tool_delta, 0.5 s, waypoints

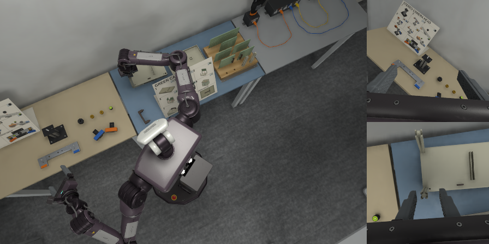R -326 1409 729, -11 95 29, 92 -1 40, 40. L -574 1166 53, -68 42 60, 50 -33 80, 110. Base. Camera 2406, 2 96 27, 100 -2 0

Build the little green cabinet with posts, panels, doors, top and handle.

R502511502501500501500 L499514495500501501500 B456404502
